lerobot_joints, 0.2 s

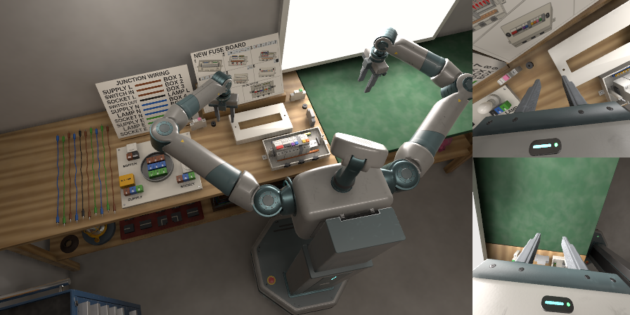R joints 106 54 -86 105 -77 104 -42, 565 -331 238, 0 0 -100, -100 -7 0, 56. L joints 108 51 -109 105 -80 83 34, 590 308 118, -1 0 -100, -30 -95 1, 56. Torso joints 617. Base. Camera -301 381 1408, 46 -6 -88, -18 -98 -3
{"right_j1.pos": 105.7, "right_j2.pos": 54.2, "right_j3.pos": -85.5, "right_j4.pos": 104.6, "right_j5.pos": -76.9, "right_j6.pos": 104.2, "right_j7.pos": -41.5, "right_grip.pos": 44, "left_j1.pos": 108.2, "left_j2.pos": 50.6, "left_j3.pos": -108.7, "left_j4.pos": 104.5, "left_j5.pos": -79.5, "left_j6.pos": 83.0, "left_j7.pos": 34.1, "left_grip.pos": 44, "t1.pos": 617.2, "forward.pos": 0.0, "left.pos": 0.0, "turn_left.pos": 0.0}

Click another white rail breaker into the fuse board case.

{"right_j1.pos": 105.7, "right_j2.pos": 54.1, "right_j3.pos": -85.5, "right_j4.pos": 104.5, "right_j5.pos": -76.9, "right_j6.pos": 104.2, "right_j7.pos": -41.5, "right_grip.pos": 44, "left_j1.pos": 108.1, "left_j2.pos": 53.8, "left_j3.pos": -110.0, "left_j4.pos": 94.5, "left_j5.pos": -79.7, "left_j6.pos": 83.9, "left_j7.pos": 35.4, "left_grip.pos": 44, "t1.pos": 617.2, "forward.pos": 0.0, "left.pos": 0.0, "turn_left.pos": 0.0}
